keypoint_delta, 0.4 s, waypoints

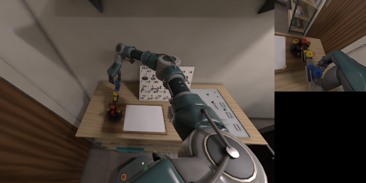R -151 474 488, 0 100 0, -68 0 -73, 18, tips 14 28 124, 24 61 126, 6 61 125, -10 43 56, -22 42 51. Base. Head -29 50. Camera 686, 0 77 64, 100 0 0

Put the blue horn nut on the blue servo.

R502501500497499476503499522t502516495i498489496m500495498r500499500l500500500 B500500500 E500500
